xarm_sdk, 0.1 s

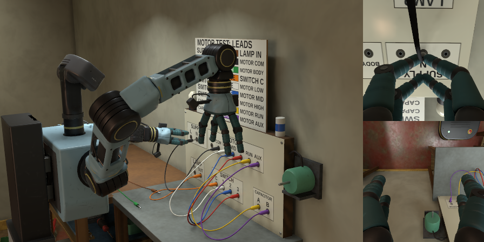R 320 -419 384, 0 0 -100, 0 100 0, 112, tips 19 -66 131, 19 66 131, -19 66 131, -19 -66 131. L 564 242 232, 98 0 -21, 0 100 0, 1, tips 19 7 130, 19 -10 130, -19 -5 130, -19 5 130. Base. Camera -310 -1424 691, 45 87 -20, 89 -46 -3
right.set_servo_cartesian([320.1, -419.0, 383.6, 179.9, -0.1, -180.0])
right.set_gripper_position(850)
right.move_thumb(18.6, -65.9, 131.1)
right.move_index(18.6, 65.7, 131.2)
right.move_middle(-18.6, 65.7, 131.2)
right.move_ring(-18.6, -65.7, 131.2)
left.set_servo_cartesian([563.8, 241.9, 232.4, 179.8, 78.1, 179.8])
left.set_gripper_position(5)
left.move_thumb(18.5, 7.2, 129.8)
left.move_index(18.6, -9.6, 130.1)
left.move_middle(-18.6, -4.7, 130.0)
left.move_ring(-18.6, 4.7, 130.0)
base.move(0.0, 0.0, 0.0)

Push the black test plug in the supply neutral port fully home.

left.set_servo_cartesian([565.8, 241.9, 232.8, 179.9, 78.1, 179.8])
left.set_gripper_position(0)
left.move_thumb(18.5, -16.3, 115.3)
left.move_index(18.6, 25.4, 104.7)
left.move_middle(-18.6, 28.7, 103.3)
left.move_ring(-18.6, -29.0, 103.3)
base.move(0.0, 0.2, 0.0)
